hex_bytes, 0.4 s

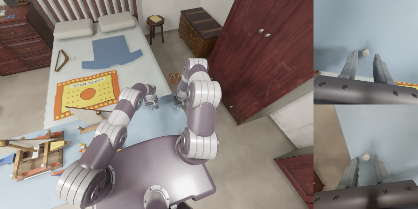R 168 866 487, 0 100 0, -95 0 -32, 36. L -43 866 478, 0 100 0, -95 0 -31, 36. Base. Head -18 60. Camera 910, 0 87 50, 100 0 0

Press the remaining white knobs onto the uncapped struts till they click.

7FD80680E8008008009D37F880581C8007E98019E1800800800800800
